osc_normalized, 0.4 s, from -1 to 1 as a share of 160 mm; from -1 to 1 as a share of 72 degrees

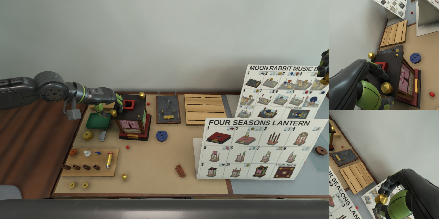R 352 -396 455, 0 0 -100, 92 40 0, 18, tips 15 28 124, 23 61 125, 6 61 125, -10 43 56, -22 42 51. L 409 207 213, 1 0 -100, -57 82 -1, 37, tips 15 -21 125, 24 -73 126, 6 -72 125, -10 -40 66, -21 -39 60. Base. Head 0 55. Camera 94 -1 683, 57 0 -82, 0 -100 0

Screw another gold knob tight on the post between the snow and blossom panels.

[0.000, 0.000, 0.000, 0.000, 0.000, 0.000, 0.93, 0.000, 0.000, 0.000, 0.000, 0.000, 0.000, 0.000, 0.000, 0.000, 0.000, 0.000, 0.000, 0.000, 0.000, 0.000, -0.001, -0.003, -0.004, -0.003, 0.003, 0.403, 0.24, 0.000, 0.000, 0.000, 0.000, 0.000, 0.000, 0.000, 0.000, 0.000, 0.000, 0.000, 0.000, 0.000, 0.000, 0.000, 0.000, 0.000, 0.000, 0.000, 0.000]
